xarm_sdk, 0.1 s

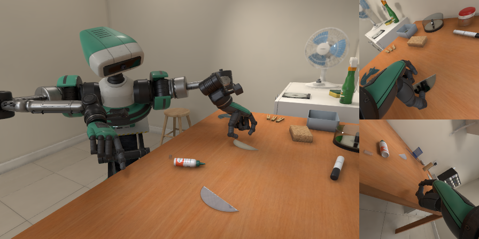R 644 -23 774, 43 -5 -90, 83 42 37, 0, tips 33 78 94, 28 110 122, 5 40 64, -10 37 59, -22 37 55. L 581 426 783, 21 5 -98, 27 -96 1, 33, tips 15 -14 109, 15 -80 111, 6 -44 74, -10 -40 66, -21 -39 59. Camera 1221 48 1077, -93 22 -30, 24 97 -3
right.set_servo_cartesian([644.2, -22.9, 773.8, 158.0, 13.0, 111.9])
right.set_gripper_position(0)
right.move_thumb(32.5, 77.8, 94.2)
right.move_index(28.4, 110.0, 121.5)
right.move_middle(5.4, 40.1, 64.1)
right.move_ring(-9.8, 37.3, 58.6)
right.move_little(-21.9, 37.5, 54.6)
left.set_servo_cartesian([581.5, 425.9, 783.1, 179.2, -12.5, 15.7])
left.set_gripper_position(295)
left.move_thumb(15.1, -13.6, 109.4)
left.move_index(15.1, -80.4, 110.8)
left.move_middle(6.1, -43.6, 74.0)
left.move_ring(-9.9, -40.2, 66.0)
left.move_little(-21.4, -39.2, 59.4)

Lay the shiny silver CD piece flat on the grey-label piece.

right.set_servo_cartesian([644.3, -22.7, 773.6, 158.0, 12.9, 111.8])
right.move_index(28.6, 110.4, 121.0)
right.move_middle(5.4, 39.9, 64.7)
right.move_ring(-9.9, 37.5, 58.5)
right.move_little(-21.8, 37.4, 55.2)
left.set_servo_cartesian([580.6, 425.3, 757.6, 179.2, -12.6, 15.8])
left.move_thumb(15.0, -13.5, 109.4)
left.move_index(14.6, -80.1, 110.0)
left.move_middle(6.0, -43.9, 74.6)
left.move_ring(-10.2, -40.2, 66.5)
left.move_little(-21.1, -38.4, 59.7)
